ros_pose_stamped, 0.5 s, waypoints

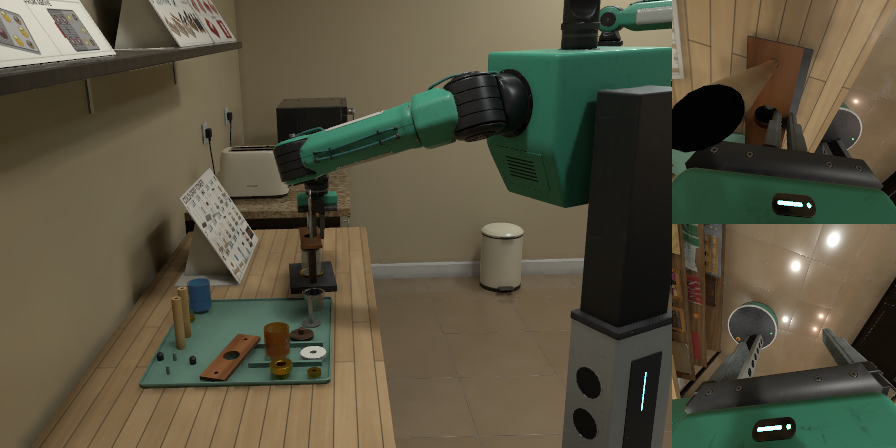R 374 -445 1349, 0 0 -100, 0 -100 0, 110. L 668 327 989, 0 0 -100, -36 -93 0, 9. Camera -974 1066 1555, 86 -42 -29, -44 -90 -3
right_pose: {position: {x: 0.3744, y: -0.4454, z: 1.3487}, orientation: {x: -1.000, y: 0.000, z: 0.001, w: 0.001}}
right_gripper: {position: 0.1100}
left_pose: {position: {x: 0.6679, y: 0.3266, z: 0.9894}, orientation: {x: -0.983, y: 0.181, z: 0.002, w: 0.001}}
left_gripper: {position: 0.0091}

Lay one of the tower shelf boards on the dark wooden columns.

right_pose: {position: {x: 0.3742, y: -0.4458, z: 1.3487}, orientation: {x: -1.000, y: 0.001, z: 0.001, w: 0.001}}
left_pose: {position: {x: 0.6680, y: 0.3262, z: 0.9834}, orientation: {x: -0.984, y: 0.181, z: 0.000, w: 0.001}}
left_gripper: {position: 0.0212}
